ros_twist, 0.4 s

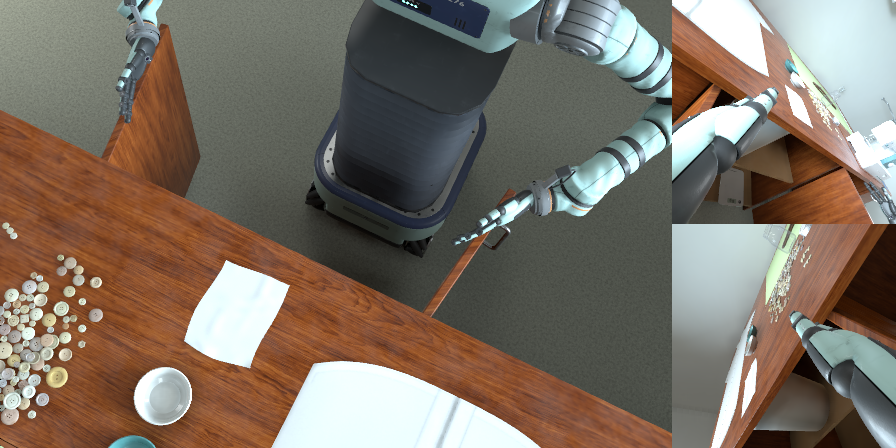R 427 -420 832, 35 90 25, 89 -24 -39, 25, tips 47 87 62, 23 121 81, 3 129 86. L 369 197 850, -1 -100 4, -96 2 27, 25, tips 46 -87 62, 23 -120 81, 4 -129 85. Camera 981 136 2067, -34 -10 -93, -43 90 6

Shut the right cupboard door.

right_twist: {linear: {x: -0.074, y: -0.178, z: -0.054}, angular: {x: 0.03, y: 0.49, z: 0.27}}
right_gripper: {position: 0.025}
right_thumb: {thumb_x: 0.000, thumb_y: 0.000, thumb_z: 0.000}
right_index: {index_x: 0.000, index_y: 0.000, index_z: 0.000}
right_middle: {middle_x: 0.000, middle_y: 0.000, middle_z: 0.000}
left_twist: {linear: {x: -0.028, y: 0.136, z: -0.152}, angular: {x: 0.38, y: 0.54, z: -0.06}}
left_gripper: {position: 0.025}
left_thumb: {thumb_x: 0.000, thumb_y: 0.000, thumb_z: 0.000}
left_index: {index_x: 0.000, index_y: 0.000, index_z: 0.000}
left_middle: {middle_x: 0.000, middle_y: 0.000, middle_z: 0.000}
